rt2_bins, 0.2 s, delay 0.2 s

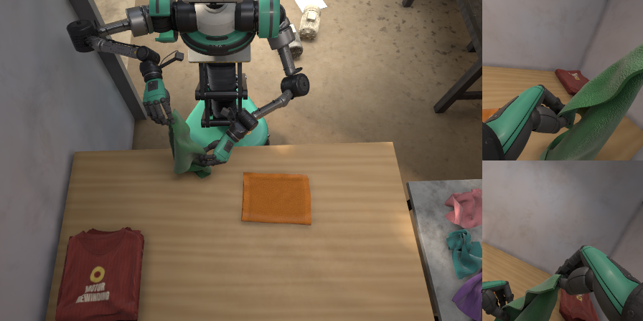R 537 -142 1194, 59 27 -76, 79 1 61, 0, tips 14 37 125, 22 51 126, 3 50 126, -13 47 122, -28 49 110. L 580 -62 996, 0 -82 -57, -99 8 -11, 0, tips 16 -38 126, 22 -53 126, 4 -53 127, -13 -47 122, -28 -49 109. Base. Camera 1113 79 2176, -40 1 -92, 2 100 0

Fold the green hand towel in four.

0 127 121 134 139 132 126 255 128 128 128 128 128 128 128 128 128 128 128 128 128 128 128 124 138 145 140 121 137 255 128 128 128 128 128 128 128 128 128 128 128 128 128 128 128 128 128 128
